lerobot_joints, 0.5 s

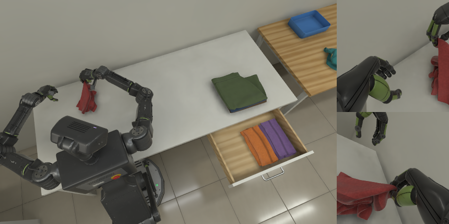R joints 65 23 -58 74 71 -47 -13, 640 -15 916, 22 23 -95, 59 74 32, 0, tips 14 50 120, 23 58 126, 3 57 125, -13 51 121, -28 53 109. L joints 75 47 -70 97 58 -62 46, 595 184 949, 8 -16 -98, -99 13 -10, 41, tips 15 -19 125, 21 -75 126, 4 -75 125, -12 -76 121, -28 -78 110. Torso joints 376. Base. Camera -298 -237 2066, 40 -15 -90, -40 -92 -2
{"right_j1.pos": 65.1, "right_j2.pos": 22.5, "right_j3.pos": -58.4, "right_j4.pos": 73.5, "right_j5.pos": 70.9, "right_j6.pos": -47.3, "right_j7.pos": -13.3, "right_grip.pos": 0, "right_thumb_x.pos": 14.2, "right_thumb_y.pos": 49.5, "right_thumb_z.pos": 120.4, "right_index_x.pos": 22.9, "right_index_y.pos": 57.9, "right_index_z.pos": 125.9, "right_middle_x.pos": 2.8, "right_middle_y.pos": 56.6, "right_middle_z.pos": 124.9, "right_ring_x.pos": -12.8, "right_ring_y.pos": 50.9, "right_ring_z.pos": 121.4, "right_little_x.pos": -27.7, "right_little_y.pos": 53.1, "right_little_z.pos": 108.9, "left_j1.pos": 75.1, "left_j2.pos": 47.4, "left_j3.pos": -69.8, "left_j4.pos": 96.8, "left_j5.pos": 58.3, "left_j6.pos": -62.3, "left_j7.pos": 45.6, "left_grip.pos": 43, "left_thumb_x.pos": 14.9, "left_thumb_y.pos": -18.8, "left_thumb_z.pos": 124.5, "left_index_x.pos": 20.9, "left_index_y.pos": -75.2, "left_index_z.pos": 125.5, "left_middle_x.pos": 3.7, "left_middle_y.pos": -75.0, "left_middle_z.pos": 125.4, "left_ring_x.pos": -12.5, "left_ring_y.pos": -75.8, "left_ring_z.pos": 121.4, "left_little_x.pos": -27.9, "left_little_y.pos": -77.7, "left_little_z.pos": 109.7, "t1.pos": 375.9, "forward.pos": 0.0, "left.pos": 0.0, "turn_left.pos": 0.0}

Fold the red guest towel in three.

{"right_j1.pos": 69.4, "right_j2.pos": 26.0, "right_j3.pos": -56.3, "right_j4.pos": 87.0, "right_j5.pos": 57.6, "right_j6.pos": -55.2, "right_j7.pos": 12.1, "right_grip.pos": 0, "right_thumb_x.pos": 20.4, "right_thumb_y.pos": 78.3, "right_thumb_z.pos": 102.2, "right_index_x.pos": 19.3, "right_index_y.pos": 33.6, "right_index_z.pos": 114.6, "right_middle_x.pos": 4.7, "right_middle_y.pos": 46.4, "right_middle_z.pos": 119.7, "right_ring_x.pos": -12.8, "right_ring_y.pos": 51.7, "right_ring_z.pos": 121.4, "right_little_x.pos": -27.7, "right_little_y.pos": 53.8, "right_little_z.pos": 108.9, "left_j1.pos": 69.2, "left_j2.pos": 52.8, "left_j3.pos": -64.3, "left_j4.pos": 97.0, "left_j5.pos": 70.3, "left_j6.pos": -52.5, "left_j7.pos": 44.0, "left_grip.pos": 43, "left_thumb_x.pos": 15.5, "left_thumb_y.pos": -18.4, "left_thumb_z.pos": 124.5, "left_index_x.pos": 20.8, "left_index_y.pos": -75.3, "left_index_z.pos": 125.5, "left_middle_x.pos": 3.8, "left_middle_y.pos": -75.0, "left_middle_z.pos": 125.3, "left_ring_x.pos": -12.5, "left_ring_y.pos": -75.9, "left_ring_z.pos": 121.4, "left_little_x.pos": -27.8, "left_little_y.pos": -77.9, "left_little_z.pos": 109.7, "t1.pos": 375.9, "forward.pos": -0.2, "left.pos": 0.0, "turn_left.pos": 0.0}
